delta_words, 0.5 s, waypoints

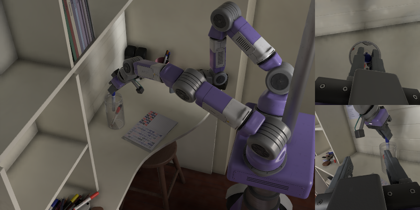R 33 1124 1416, -96 0 -28, -28 0 96, 65. L -217 1159 1433, -48 81 34, 62 3 79, 16. Camera 2122, -1 66 75, 100 2 0

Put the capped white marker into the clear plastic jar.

R right 0 tipaway 0 L left 8 down 62 away 3 tipaway 0 close 16
